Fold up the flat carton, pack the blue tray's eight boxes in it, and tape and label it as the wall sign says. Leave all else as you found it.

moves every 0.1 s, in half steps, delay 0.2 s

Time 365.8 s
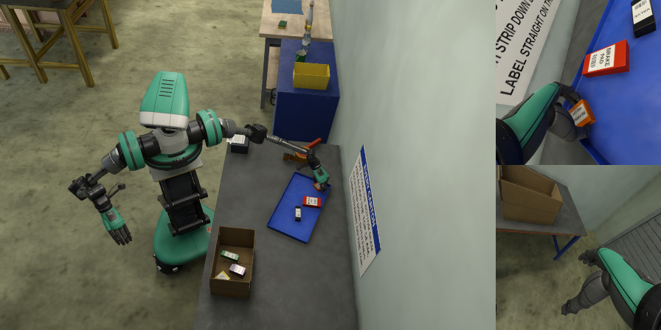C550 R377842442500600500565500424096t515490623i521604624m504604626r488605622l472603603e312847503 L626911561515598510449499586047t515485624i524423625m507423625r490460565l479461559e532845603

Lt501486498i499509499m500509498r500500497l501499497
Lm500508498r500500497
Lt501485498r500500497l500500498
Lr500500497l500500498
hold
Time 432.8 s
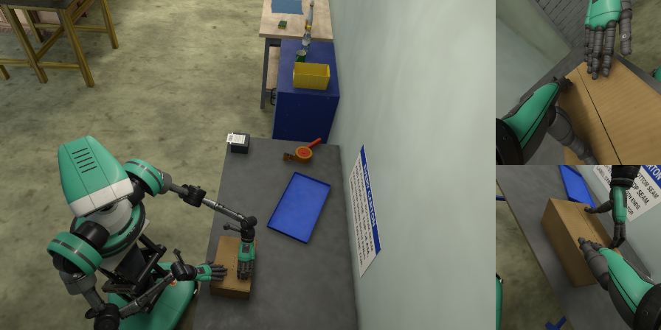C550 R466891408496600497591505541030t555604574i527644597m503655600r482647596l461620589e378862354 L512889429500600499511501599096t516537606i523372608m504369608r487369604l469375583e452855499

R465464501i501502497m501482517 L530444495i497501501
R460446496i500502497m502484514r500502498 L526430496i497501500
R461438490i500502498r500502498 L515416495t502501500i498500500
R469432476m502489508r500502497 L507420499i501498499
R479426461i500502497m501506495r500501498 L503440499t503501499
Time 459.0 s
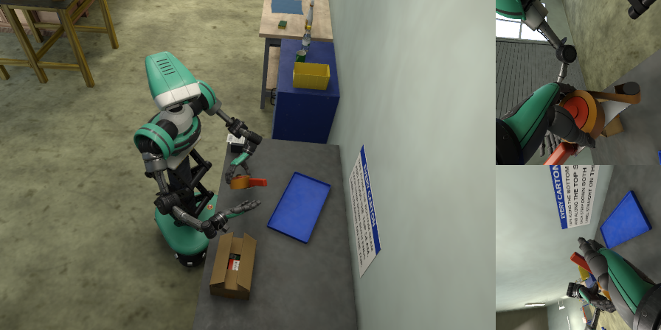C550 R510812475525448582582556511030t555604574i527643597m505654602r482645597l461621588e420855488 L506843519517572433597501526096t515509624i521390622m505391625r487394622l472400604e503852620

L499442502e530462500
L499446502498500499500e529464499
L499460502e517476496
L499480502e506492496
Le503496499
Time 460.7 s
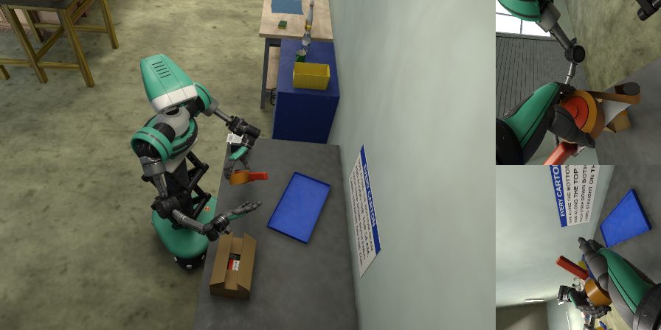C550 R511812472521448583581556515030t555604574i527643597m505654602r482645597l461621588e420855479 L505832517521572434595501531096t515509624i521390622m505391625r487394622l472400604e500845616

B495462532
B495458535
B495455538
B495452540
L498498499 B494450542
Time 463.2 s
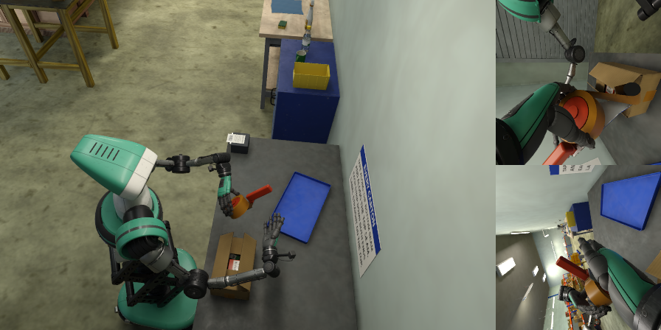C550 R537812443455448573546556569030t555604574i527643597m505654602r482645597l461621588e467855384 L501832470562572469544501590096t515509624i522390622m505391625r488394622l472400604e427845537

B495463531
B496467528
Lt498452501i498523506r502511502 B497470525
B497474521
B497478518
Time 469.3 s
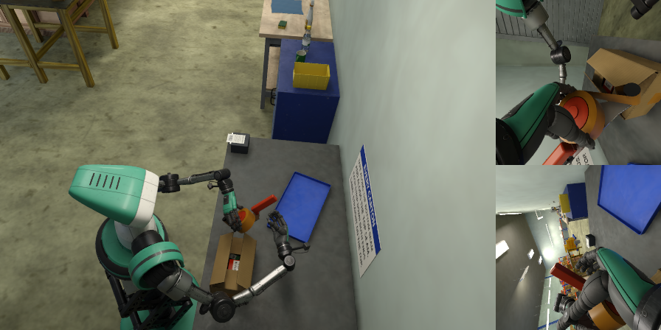C550 R546830461444448564534556575094t517469614i521578625m504578625r487578622l465589609e491847368 L507845461564573478530502595096t514510624i521389622m504392625r487395622l472400604e418849514

R507500551
R504498528
L498498499t498451501m501521501
hold
hold
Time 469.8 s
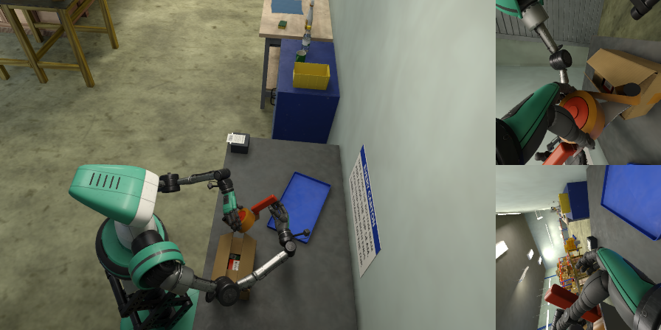C550 R548831474444448564534556575094t517469614i521578625m504578625r487578622l465589609e494845378 L507844461564574478530502595096t514510624i521389622m504392625r487395622l472400604e419849514

hold
hold
Rl500503499
Rl499503499 L498496499
Rl499502499
Rl499500500
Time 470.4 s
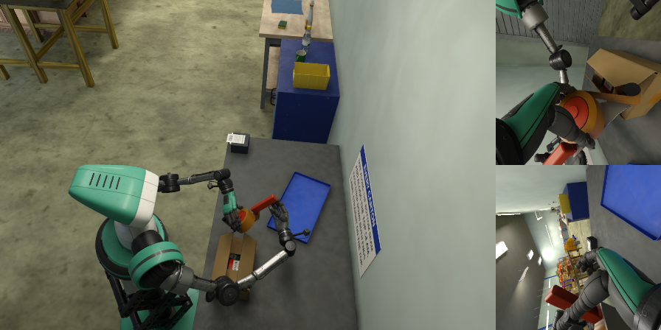C550 R548831474444448565535556575094t517469614i521578625m504578625r487578622l465592608e494845377 L507845461564574478530502595096t515510624i521389622m505392625r487395622l472400604e418849514

Rl500498500
Rl501496501
Lt499451501m500521501r502512502
Rl501494501
hold
Rl501495500
Rl501496500
Rl501496499
R496498500
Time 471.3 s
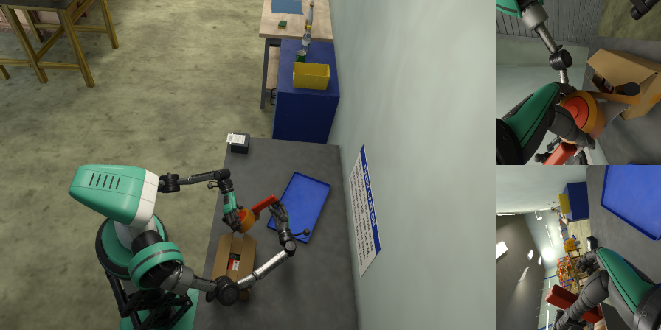C550 R548831474444448565535556575094t517469614i521578625m504578625r487578622l467580609e494845377 L507845461564574478530502595096t515510624i521389622m504392625r487395622l472400604e419849514

R488490504l500498500
R476478505501500498500
R459464509503498499500
R449456513503496499500
R450456516
R458460517
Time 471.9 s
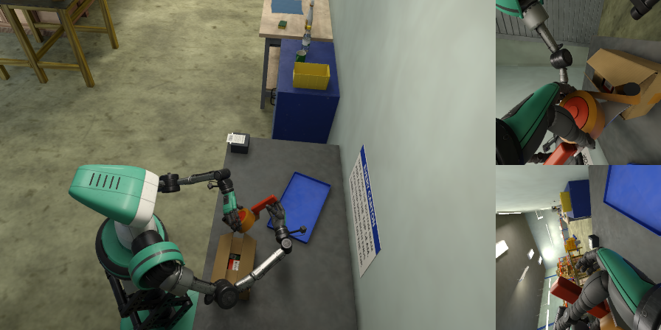C550 R541824476443448564534555576094t517469614i521578625m504578625r487578622l467579610e493847374 L507845461564574478530503595096t515510624i521389622m504392625r487395622l472400604e419849514

R464466519
R466468518
R474474515
R481480509
R490488504
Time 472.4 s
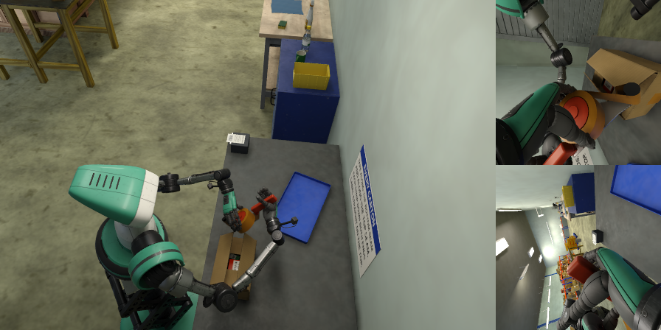C550 R532816480442448563534555576094t517469614i521578625m504578625r487578622l467579610e492847371 L507845461564574478530503595096t515510624i521389622m504392625r487395622l472400604e419849514

hold
hold
hold
Ri501490501m500490501r500488500l499485499
Ri501485498m500485497r499483496l497483499
Ri501482496m501483494r500483495l498484498
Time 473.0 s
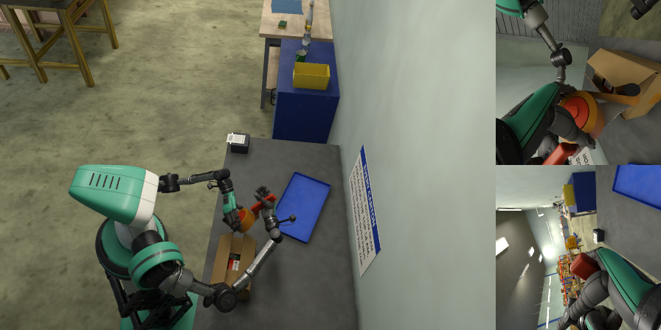C550 R531815481442448563534555576092t517469614i521576626m504576625r487576622l466576610e492847371 L507844461564573478530502595096t516510624i521389622m504392625r487395622l472400604e418849515

Ri500482495m501483493r501484494l502487496
Ri499483493m501485492r502485493l504488496 Lt497451500i498522505
Ri498484492m500485491r502485492l504488495
Ri498485491m500486490r502486491l503489494
Ri498486490m501487489r502487490l503489494
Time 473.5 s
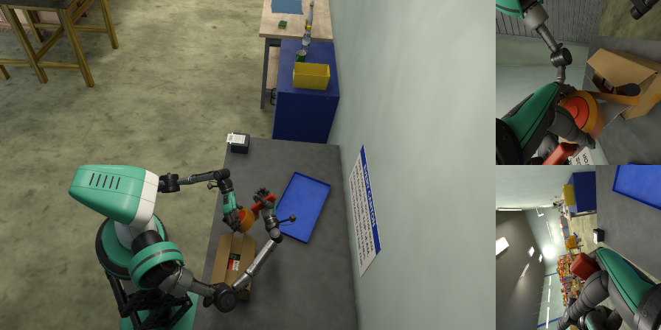C550 R531815481442448563534555576064t517469614i521548618m504550615r488549612l468552605e492847371 L507844461564573478530502595096t516509624i521390622m504391625r487395622l472400604e418849515

Ri499489491m501488488r502488489l502490493
Ri499493493m500489487r502489488l502490492
Ri500497494m500491487r501490488l501490492
Ri500498495m500492487r501491487l501491492
Ri500500497m500501495r500499494l499491491
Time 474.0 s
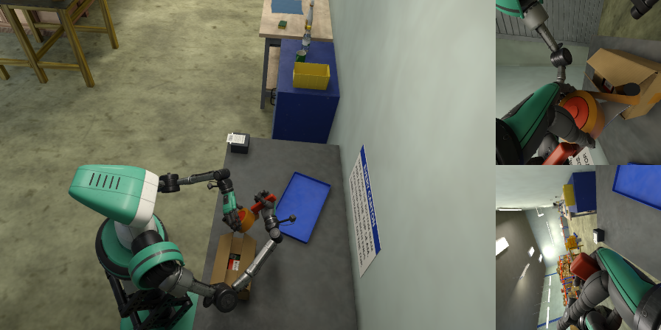C550 R531815481442448563534555576047t517469614i519532604m505530594r491529593l479541594e492847371 L506844461564573478530502595096t516509624i521391622m504391625r487395622l472400604e418849515

R497498501i500499495m500498492r500496490l498491490 Lt496451500m502521500r502513503
Ri500499495m500500493r500498491l498492489
Ri500498494m500499492r500498491l498493489
Ri500499494m500501494r500500493l499494489
Ri500499494m500502494r500501495l499495488
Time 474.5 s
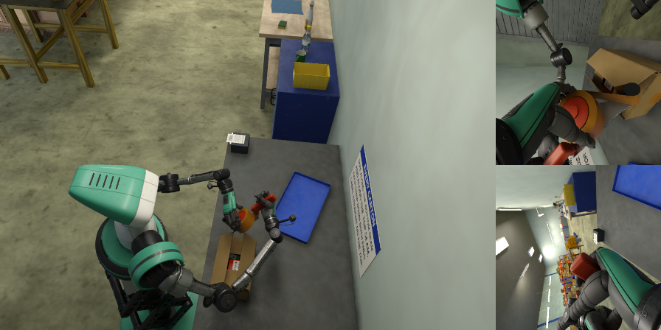C550 R531815481442448563534555576045t517469614i519530596m505528582r492524579l477528578e492847371 L506844461565573478530502595096t515509624i521391622m505391625r487394622l472400604e418849515

Ri500500495m500502495r500502495l499496488
Ri500500495m500502495r500502495l499496488
Ri500500495m500502495r500502495l499497488
Ri500500495m500502495r500502495
Ri500501495m500502495r500502495
Ri500501495m500502494r500502495
Ri500501495r500502494
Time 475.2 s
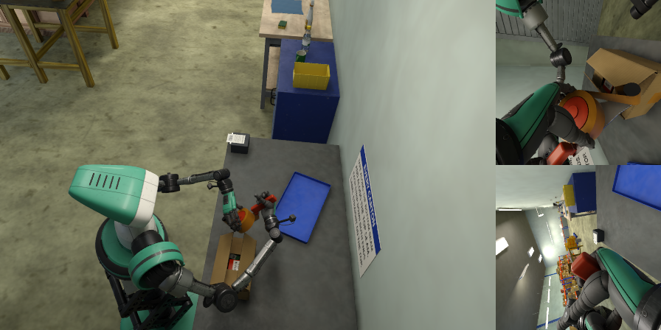C550 R531815481442449563534555576046t517469614i519530584m505531575r492527572l477526571e492847371 L506844461564573478530502595096t514509624i521391622m505391625r488394622l472400604e418849515

Rt499501501i500501495
Rt498509505i500502495
Rt498518509i500502495
Rt497522508i500502496
Rt497529507i500502496
Rt498538505i500502496 Lt499452500i498520505m500521501r502514502
Rt499537504i501502495
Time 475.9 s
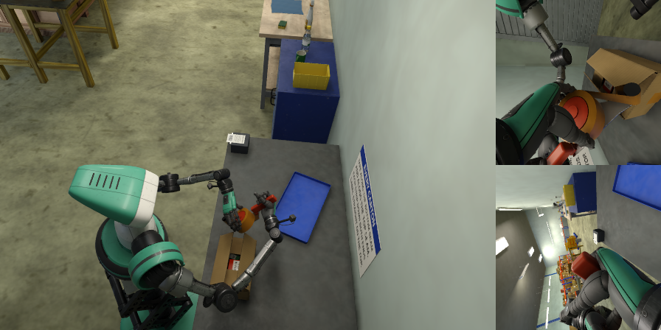C550 R531815481442449563534555576029t514488623i519533576m505532574r492527572l477526571e492847372 L506844461564573478530502595096t514509624i521391622m505391625r488394622l472400604e418849515

Rt497538499
Rt498537495i501501495
Rt499537494
Rt504535492
Rt506534491
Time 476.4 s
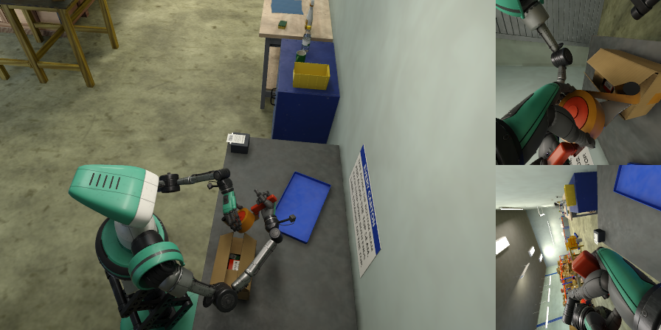C550 R531815481441448562535554577000t512525627i520535575m505533574r492528572l477527571e492848372 L506844461564573478530503595096t515508624i521390622m504391625r487394622l472400604e418849515

hold
L500502500500500500500t498464502i498515504m500516501r502510502
Lt499488502i499505502m500505501r501503501
L500500500t500501500i500499500m500499500r500499500l500499500
Lt500501500i500499499m500499499r500499499l500498499
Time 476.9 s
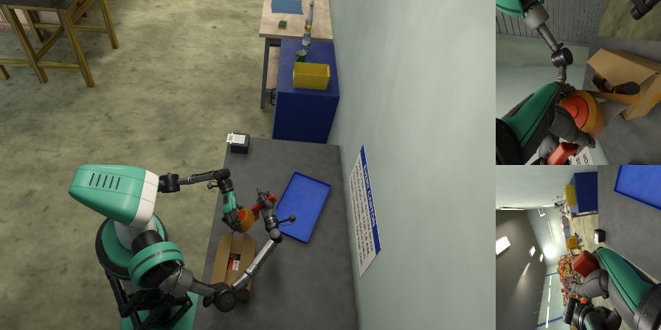C550 R531815481442448562535553577000t516534625i520535575m505533574r492528572l477527571e492848372 L507844461564573477530503595096t515509624i521390622m504391625r487394622l472400604e418849514

Lt500501500i500500499m500498498r500498499l500498498
Lt501500500i500499499m500498498r500498498l500497498
Lt500503499i500495497m500495497r501494497l500493496
Lt500514493i500489492m500490493r501489493l500489493
Lt502519489i500487490m500489492l499486488
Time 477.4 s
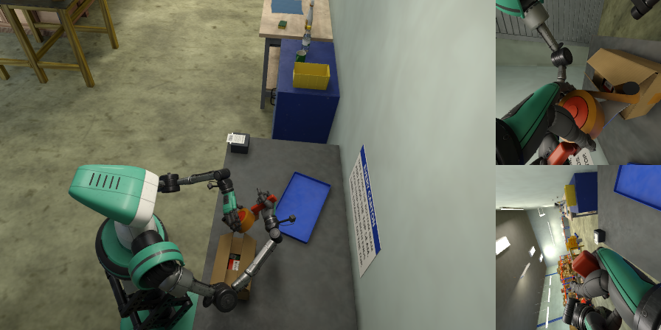C550 R531815481442448563535554577000t516534625i520535575m505533574r492528572l477527571e492848372 L507844461564573478530503595096t516512623i521386620m504387622r487390620l472395602e418849514

Lt498513492i500492494m500494495r500492494l499490491
Lt496504496i500499499m500499499l499495496
Lt499499500i500504503
Lt501499500i500504503r500499499
Ll500499499
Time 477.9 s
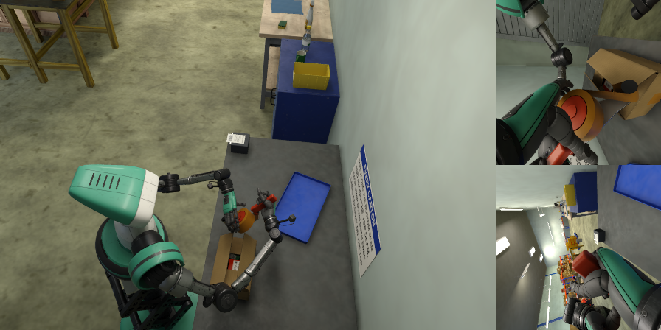C550 R530815481442448563534554577000t516534625i520535575m505533574r492528572l477527571e492848372 L507845461564573478530503595096t513528614i521377613m504378616r488379612l472383592e418849514

hold
L498498499
L496496500
L493492501
L487486505
L472468510
R498496499 L457450515
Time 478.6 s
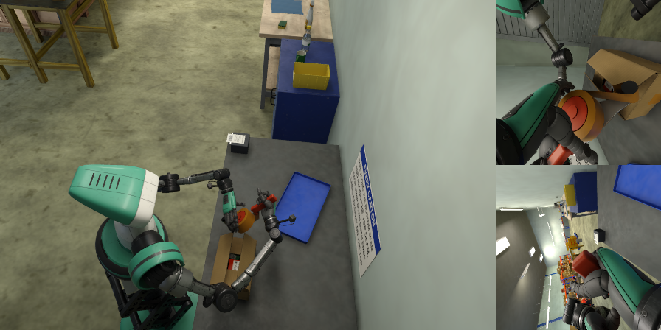C550 R531815481442448563534554577000t516534625i520535575m505533574r492528572l477527571e492848372 L505843462564573478530503595096t515527614i521379614m504379616r487379612l472382592e418849515

R493486491498500499500 L447438519
R488474478500500496500 L444440520498498504500
R477458456500500489500e501482451 L455458514496494509500
R465446438499498487500 L472482506492488514500
R457444421499498482500 L489510495489484521500
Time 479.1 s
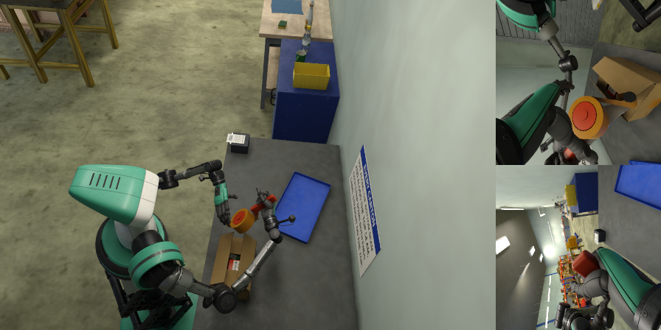C550 R529812478441449562536553577000t516534625i520535575m505533574r492528572l477527571e492847367 L494831466564574478529504596096t515527614i521379614m504379616r488379612l472382592e415847520

R453454411500498478500 L501530492487478527500
R451462406503500477500 L506540490485476531500
R449468405503498477500 L508542490483476530500
R447472404502498475500 L508542490486476529500
R448474402502498475500 L506542490486476529500
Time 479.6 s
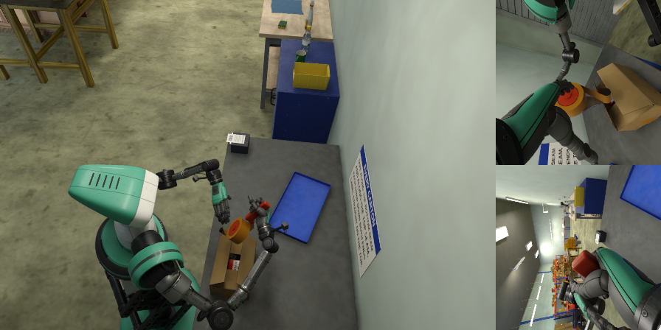C550 R517800455432461562546542578000t516534625i520535575m505533574r492528572l477527571e486842346 L493838464549585479507520598096t515527614i521379614m504379616r488379612l472382592e413850519

R448478402502498475500 L506540490486476529500
R448480402502498475500 L506540490483476530500
R448484402504498476500 L508542490484476528500
R446486401504496476500 L508542492486476529500
R447490400503496473500 L508540492486476529500
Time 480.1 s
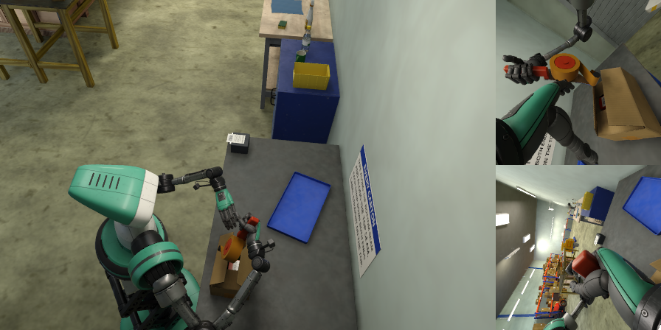C550 R503795430425475561554529579000t516534625i520535575m505533574r492528572l477527571e471841329 L494849462530592475480532593096t515527614i521379614m504379616r488379612l472382592e410854516

R448490400503498473500 L508538492487478527500
R450498401503498473500 L505530493490484520500
R450506403504498476500 L502518496495490511500
R456526414503496477500 L501508498498494506500
R464550431501498481500e437536515
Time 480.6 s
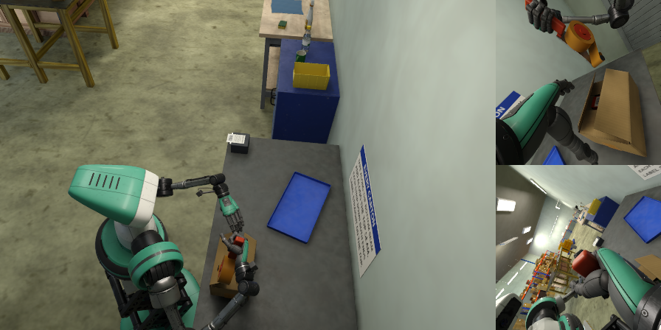C550 R490795405421491560559514580000t516534625i520535575m505533574r492528572l477527571e455852329 L495857460516594470459534584096t515527614i521379614m504379616r488379612l472382592e409857513

R477576451499498487500e434534518
R483596467499498491500e432532522
R488606476500498494500e435528525
R490608478499498493500e440524525
R490602478499498493500e448516521
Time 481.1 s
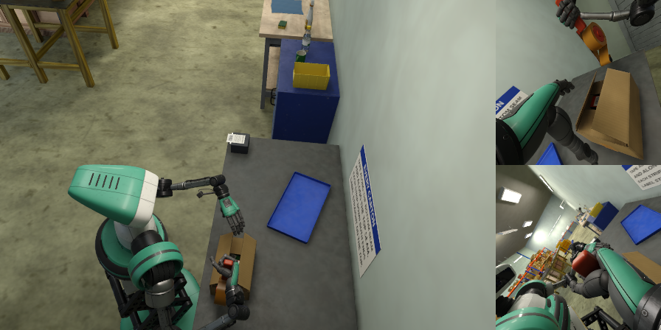C550 R484812394420497559559507580000t516534625i520535575m505533574r492528572l477527571e437861334 L495857459515594469457534584096t515527614i521379614m504379616r488379612l472382592e409858513

R489594480499498493500e456512516
R493570486e470506509
R495546491496500494500e481494494
R497520497e492490488
Re498494490
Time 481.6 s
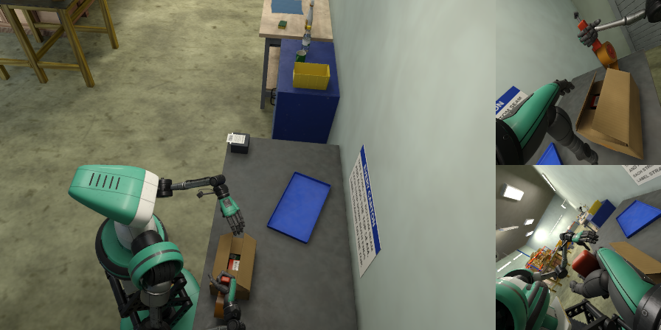C550 R482835389419499559559503581000t516534625i520535575m505533574r492528572l477527571e427864338 L495857459516594469457534584096t515527614i521379614m504379616r488379612l472382592e409858513

hold
hold
hold
Lt500498501i499502502m500507502r500501501
Lt500494504i497507505m500532502r500523506l500508506
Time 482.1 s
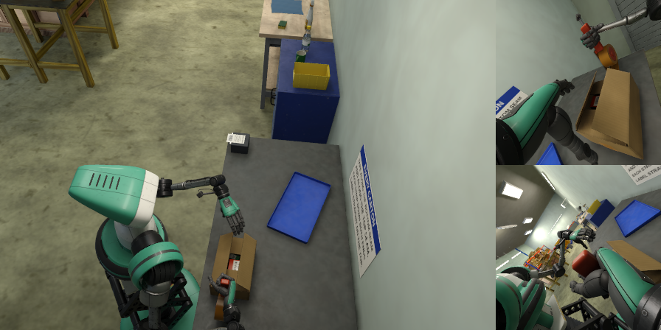C550 R482837389419501559559503581000t516534625i520535575m505533574r492528572l477527571e426863337 L495857459516594469458534584096t515527614i521379614m504379616r488379612l472382592e409858513

Lt500490507i495512508m501566482r500563495l503537515
Lt501488507i496513507m502567462r502575468l506570499
Lt500490506i497510505m502544459r503556450l507569467
Ll505542455
Lm501503490r501504481
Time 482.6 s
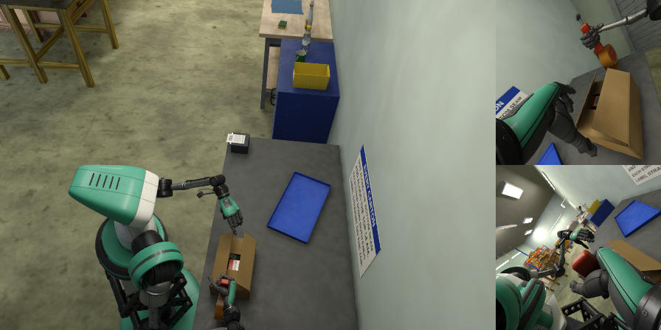C550 R482837389419501559559503581000t516534625i520535575m505533574r492528572l477527571e426863337 L495857459516594469458534584078t516515622i516393623m505453585r489456586l477450594e409858513

Lm500501496
R500500500497500497500 Lt500493502i500503501r500500498l500500496
R501502498498498495500 L500502496499496502500t500488502i500508502
R503504497496496494500 L502504490498492506500t500489501i500511501r500500499
R504506495496496494500e508492490 L506508481495484513500i500507501
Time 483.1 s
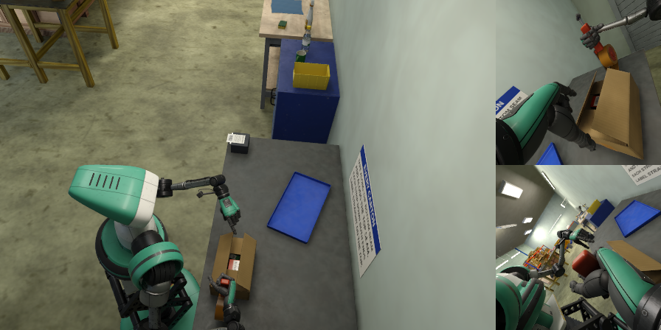C550 R482838389419502559559503581000t516534625i520535575m505533574r492528572l477527571e427863337 L495857459515594469457534583065t515507625i515398625m506457575r490460567l478461560e409858513

R504506495499496493500e506488485 L509510473492476518500i500504500
R503504497498498495500 L509514469492470520500
L508516466493468523500t500489501i500512501m500500498r500500498l501499499
L508516464493468523500t500497500i500501500m500499500r500500499l501500500
L508514464491468522500t500493500i500505500m500500499e504508486
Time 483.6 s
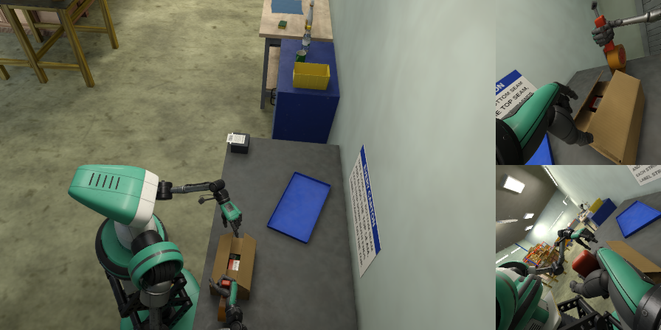C550 R483839388418505556557502582000t516534625i520535575m505533574r492528572l477527571e429862335 L497861451506594466433529568047t515496625i515411626m506457574r490460566l479461559e409860509

L508516464492468520500t501483499i501515499m500500498r500499498l500500498e504502495
L509516467492468520500t500503500i500499500m500500501r500500501l500500501e506500496
L509514467491468522500m500500501r500500501l500500501e511494500
L509516467491468522500e512492498
L509516467493468523500i500496499e516488504
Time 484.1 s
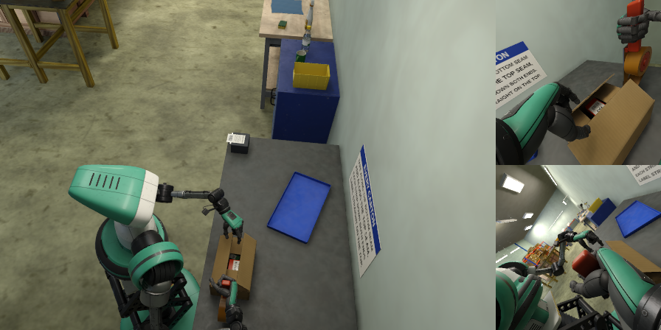C550 R483839388418505557557502582000t516534625i520535575m505533574r492528572l477527571e429862335 L500865442499591459412518544046t515495625i515411626m506456574r490460566l479461560e411861507

L508516466491468522500e519484506
L509516467492470520500e520484504
L508514471492472518500e516494492
L506510476494478515500
L502506486495486511500
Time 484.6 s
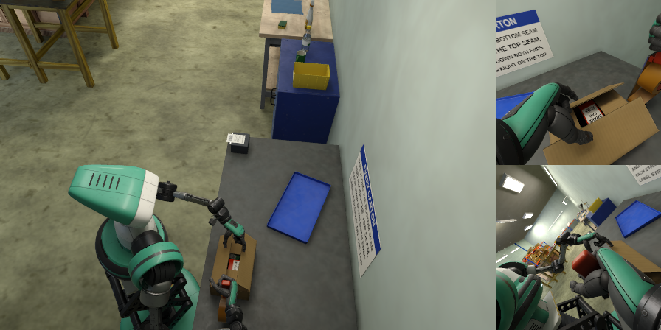C550 R483839388418505557557502582000t516534625i520535575m505533574r492528572l477527571e428862335 L502869435494588452402505521050t515498625i515409625m506456574r490460566l479461560e415857507

L500502494
hold
hold
hold
L498506499t500496500i500506500
L498516499t500490500i500512500
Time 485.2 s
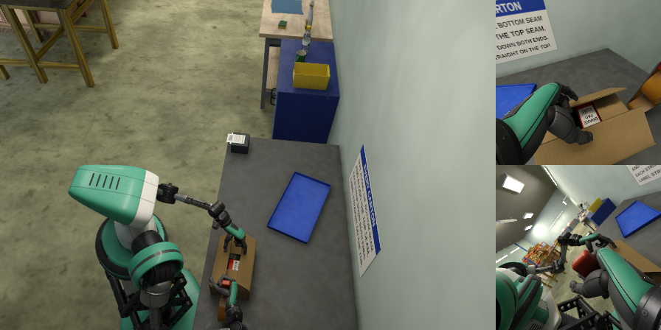C550 R483839388418505557557502582000t516534625i520535575m505533574r492528572l477527571e429862335 L502870433493586450401500515050t515498625i515409625m506456574r490460566l479461560e416858505

L500528500t500489500i500513500
L499536502t500490500i500512500
L499542502t500502500i499500500
L499546502t499497500i500503500m500500499r500500499l500500499
L500546500t499499500m500500498r500500498l500500498
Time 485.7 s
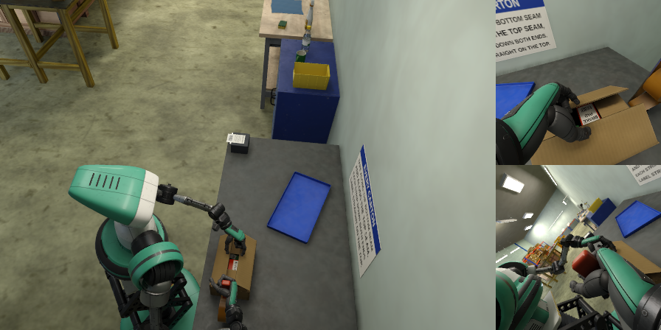C550 R483839388418505557557502582000t516534625i520535575m505533574r492528572l477527571e429862335 L502875432493586450401501515031t516486625i516424625m506456574r490460566l479461560e413860505

L499544502t499493499i501508499
L497540501t499491499i501509499m500500498r500499498l500499498
R499498502 L497536501t499490499i500510499m500500498r500499498
R501498509501500498500 L498530499t498490499i500510499l501499498
R502496520 L498524499t498489498i500510498m500500498r500500498
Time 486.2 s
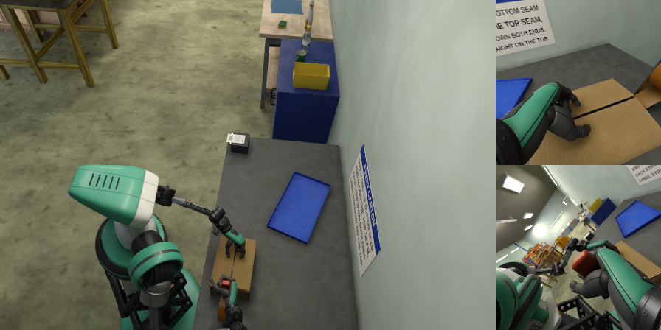C550 R483839388418505557557502582000t516534625i520535575m505533574r492528572l477527571e428862335 L502885432493586450401501515024t517482624i516429625m506456571r490459564l478460557e411862504

R505496535503500497500 Lt498488498i500508498
R507496544503500497500 L499516502t498488498i500507498m500500498r500500498l500500499
R510498550503500497500 L502514501502498501500t498488498i501506499m500500497r500499497l500500498
R510496548503500499500 Lt497493499i500502500m500500497r500500497
R507496540503500499500 Lt496499500i499497501m500500497r500500497l500499498
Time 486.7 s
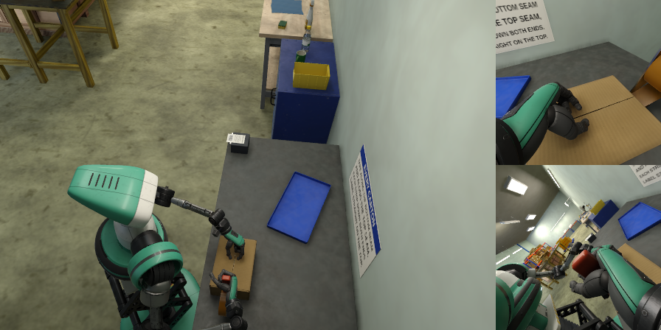C550 R484839396418504557557498582000t517535624i520535575m505533574r492528572l477526571e430864338 L502886432493586450401500515007t519470623i517440623m506456568r490459561l479460555e411862503

R505496530503502497500 Lt496503501i499493502m500500497r500499497l500499498
R502496520 L499512502t496505501i499492502m500499498r499499499
Lt496507501i499491502m500499500
Lt496508502i498491502m500500503r500500502l500501501
Li498490502m500500504r500500503l501501502
